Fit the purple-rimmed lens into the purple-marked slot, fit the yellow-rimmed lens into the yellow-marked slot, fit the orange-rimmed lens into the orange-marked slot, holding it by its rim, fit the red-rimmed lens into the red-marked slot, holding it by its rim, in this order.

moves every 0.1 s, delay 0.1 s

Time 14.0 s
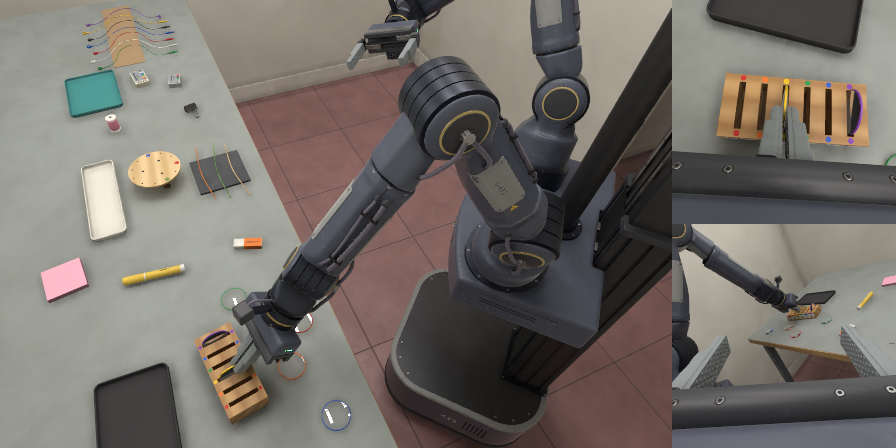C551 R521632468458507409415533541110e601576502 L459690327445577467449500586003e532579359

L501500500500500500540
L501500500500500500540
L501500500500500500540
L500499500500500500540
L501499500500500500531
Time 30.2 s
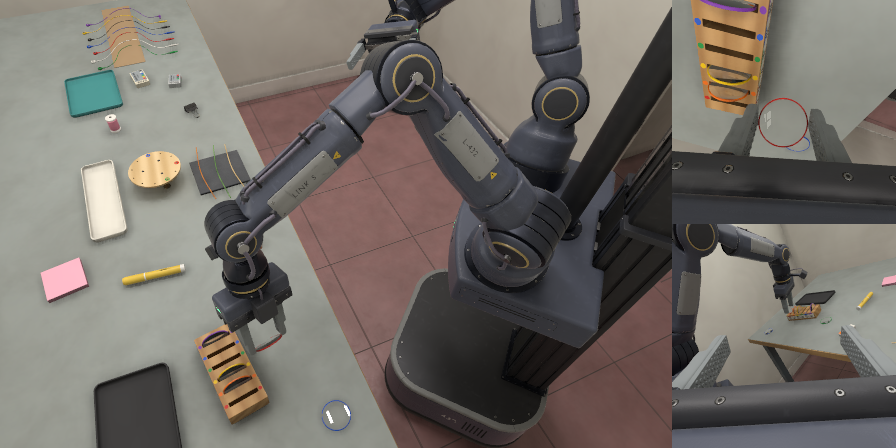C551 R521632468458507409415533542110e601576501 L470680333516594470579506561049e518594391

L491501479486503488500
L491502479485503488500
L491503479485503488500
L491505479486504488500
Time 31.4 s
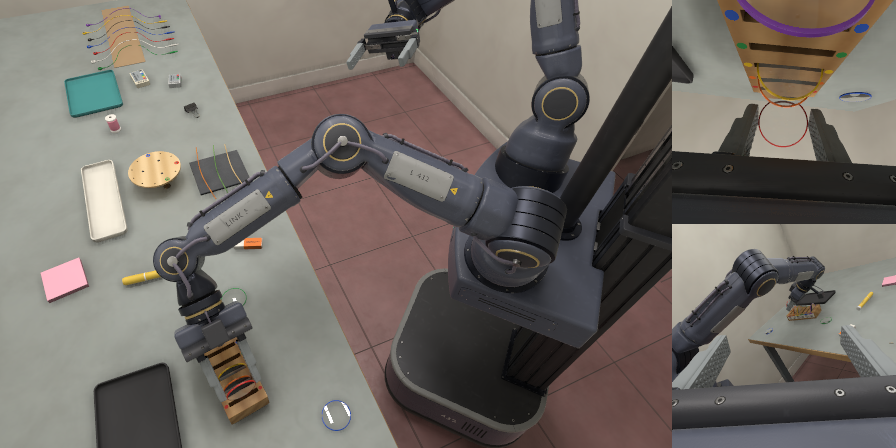C551 R521632468458507409415533542110e601576501 L462686316541562433586500552049e502624393

L501500500
L501505500500500500500
L500510500
L500511500504500503500
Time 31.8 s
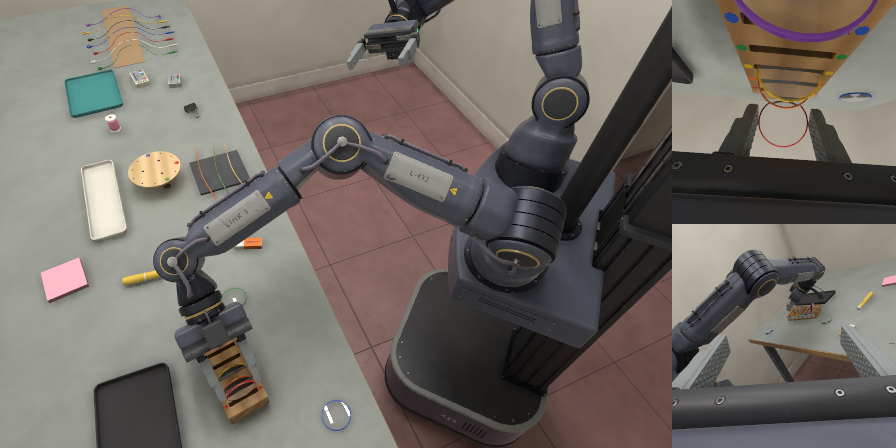C551 R521632468458507409415533541110e601576501 L462687316541561432586500552049e502625393

L500508501509500506500
L501504501513500508500
L501502501515500509500
L501501500517500510500
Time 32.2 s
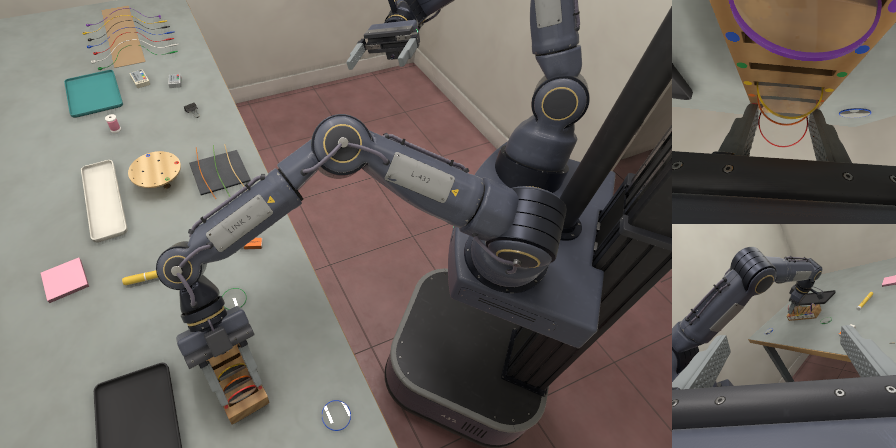C551 R521632468458507409415533541110e601576501 L462691316535573441586500552050e503618389

L500501501517500511500
L500501501517500511500
L501501501516500510500
L501501500516500510500e508480477
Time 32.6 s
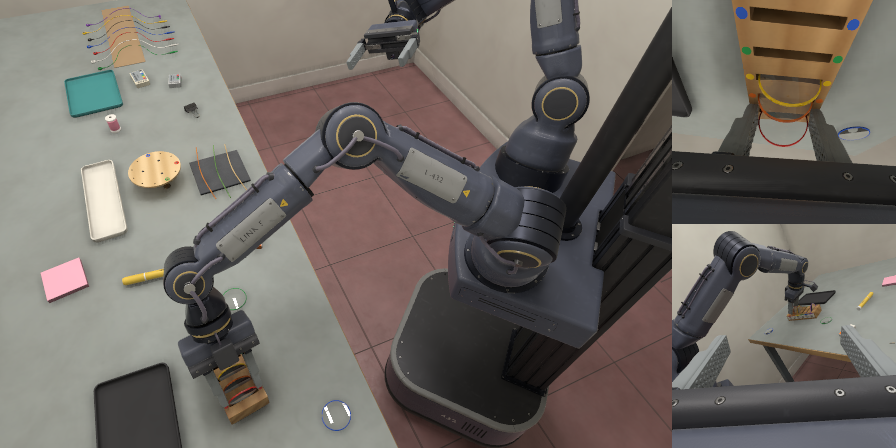C551 R521632468458507409415533541110e601576501 L462692317525588459586500552050e506609383

L501500501517500510500
L501500501517500510500
L500500501516500510500
L500500501516500510500
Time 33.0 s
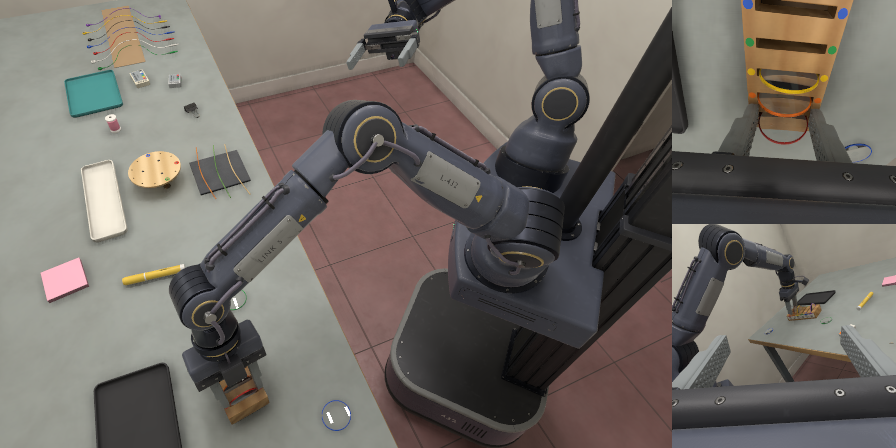C551 R521632468458507409415533541110e601577501 L462692317512597481586500552050e510601372

L500500500516500510500
L501499500515500509500
L501499500511500507500
L501500501501500500500
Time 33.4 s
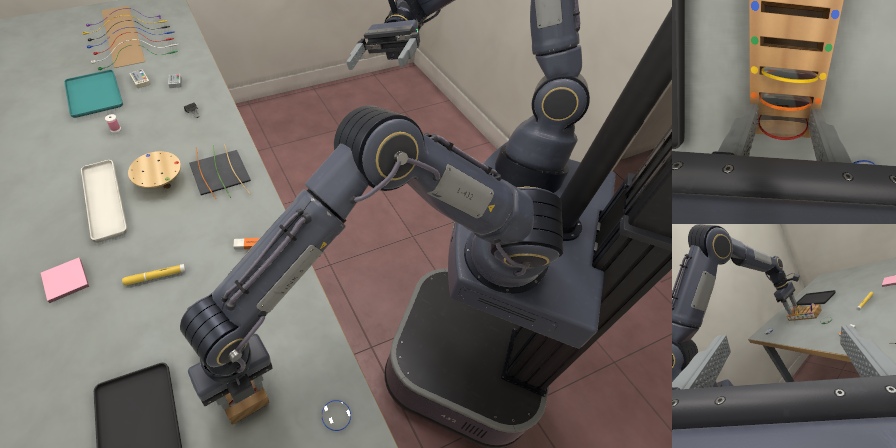C551 R521632468458507409415533541110e601577501 L461693317497600505586500552050e515595359

L501500501491500494500
L501500502491500494500
hold
R502499500 L502499499499500500500
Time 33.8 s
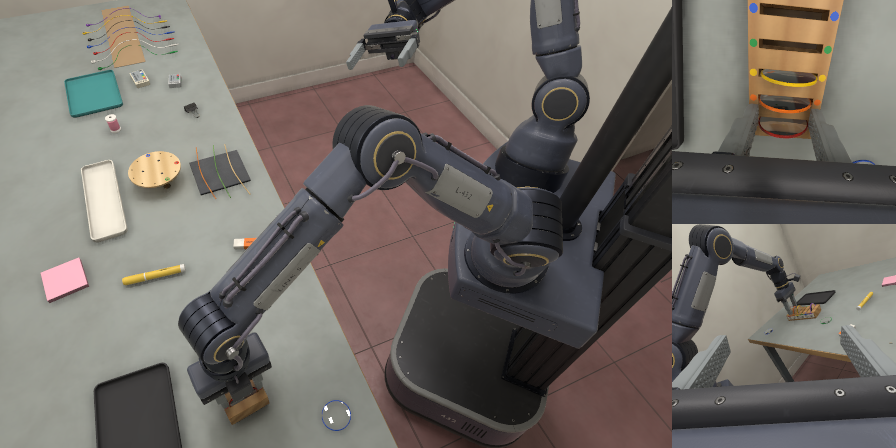C551 R521632468458507409415533542110e601577501 L461693318502600498586499552050e513597363

hold
hold
L501499500500500500513
hold
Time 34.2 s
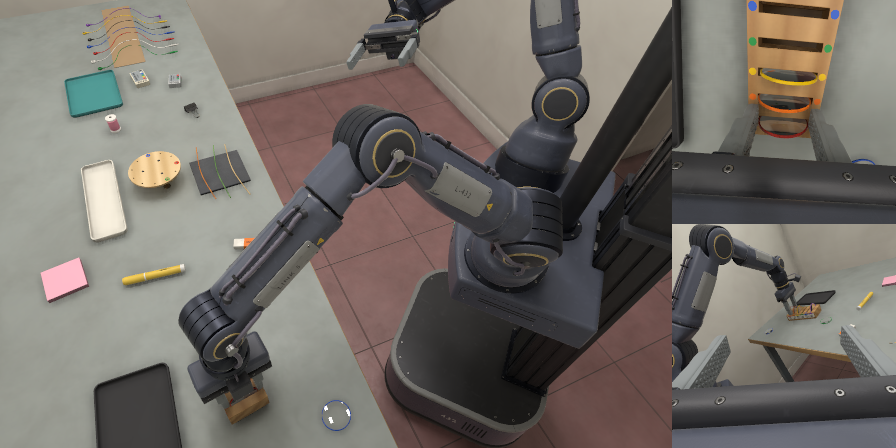C551 R521632468458507409415533542110e601577501 L461693317502600497586500552050e513597363

hold
hold
hold
hold
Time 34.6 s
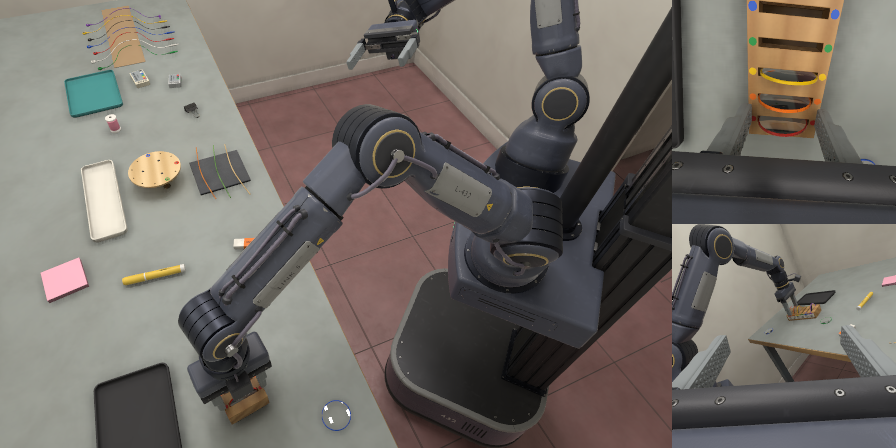C551 R521632468458507409415533542110e601577502 L461693317502600497586500552063e513597363

L501497500
L501486500499500501500
L500474500498500503500
L500466500496500509500
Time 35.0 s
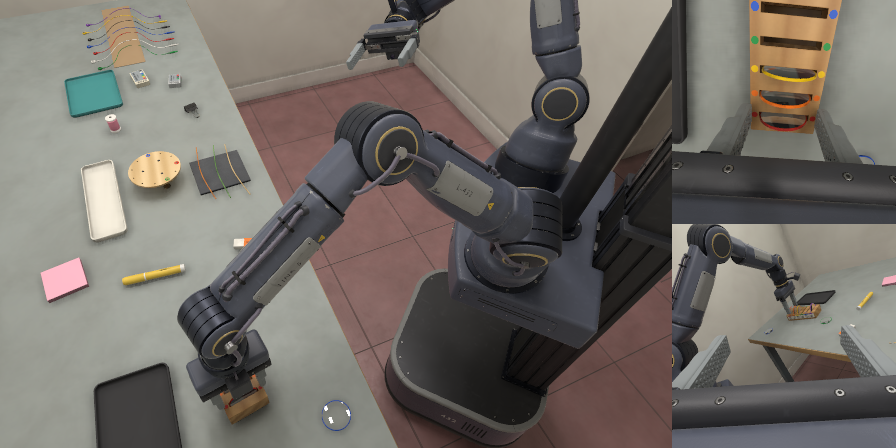C551 R521632468458507409415533542110e601577502 L461690317501600496586501552063e514596364

L500463500494500515500
L503463501492500518500
L505466502492500518500
L507468502492500518500
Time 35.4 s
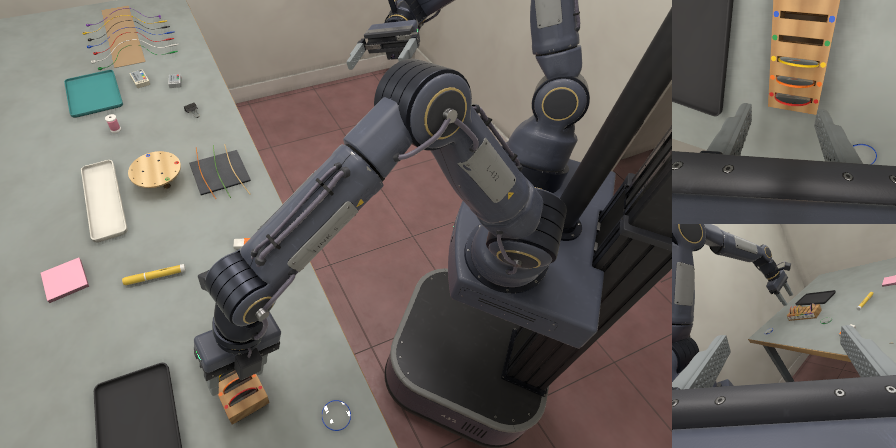C551 R521632468458507409415533541110e601577502 L462674317477596486582527550063e530579367

L507470502492499518500
L507473503492499517500
L506478503494500513500
L504487502496500508500
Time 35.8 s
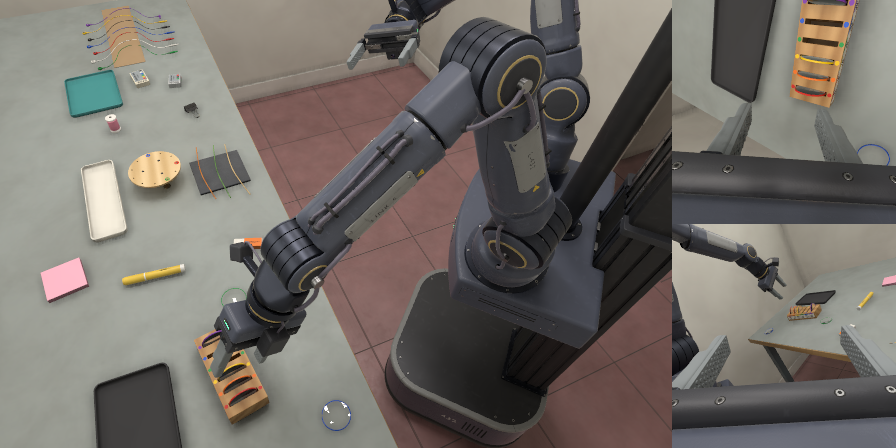C551 R521632468458507409415533541110e601577502 L464663319456587477573550546063e547570367

L502495500
hold
hold
hold
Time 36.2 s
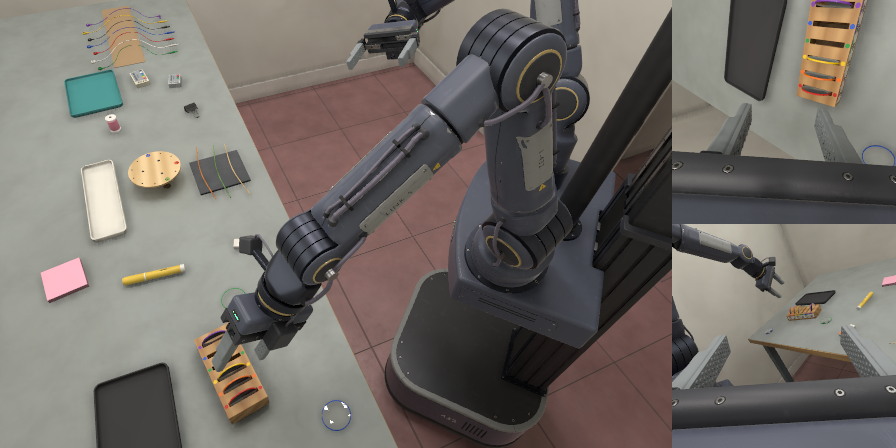C551 R521632468458507409415533541110e601577502 L465662319453585475572553546063e548569367

hold
hold
hold
hold
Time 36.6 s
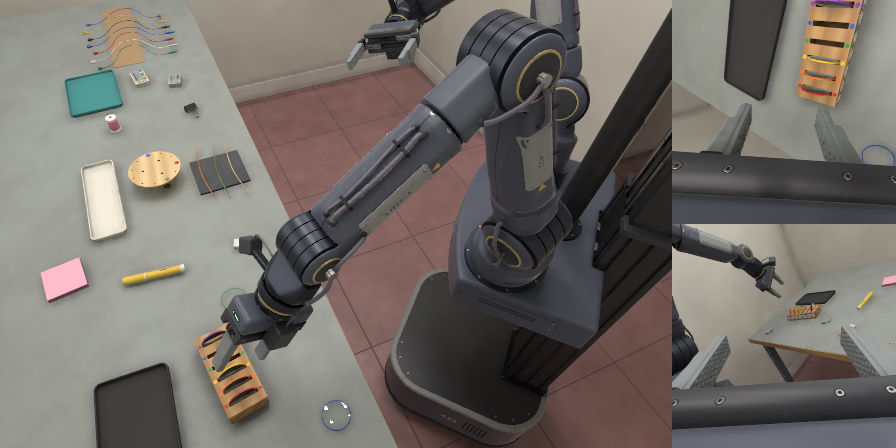C551 R521632468458507409415533541110e601577502 L465662319453585475572553546063e548569367

hold
hold
hold
hold
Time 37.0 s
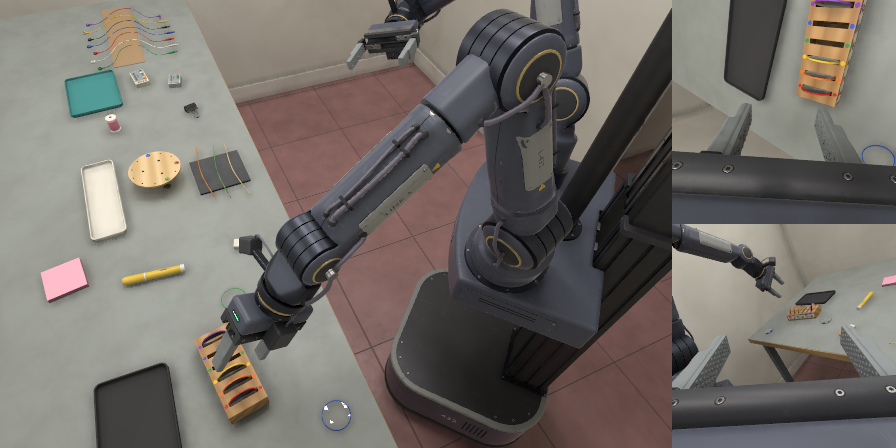C551 R521632468458507409415533541110e601577502 L465662319453585475572553546063e548569367

done
